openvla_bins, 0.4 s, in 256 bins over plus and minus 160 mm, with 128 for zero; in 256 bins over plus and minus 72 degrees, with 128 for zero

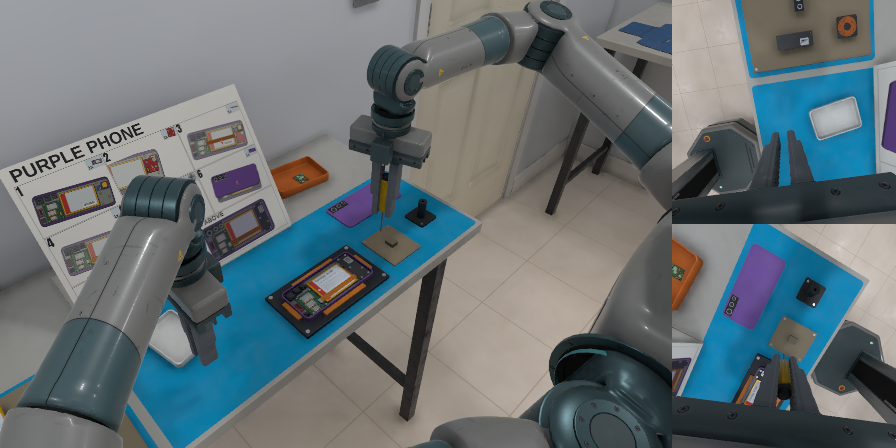R 87 -31 930, -2 76 65, 89 30 -33, 14. L -187 179 716, 0 75 66, -69 -48 55, 13. Base. Camera 1545, 0 -75 -66

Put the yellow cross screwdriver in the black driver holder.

171 96 162 129 71 78 0 128 128 128 128 128 128 25 128 128 128
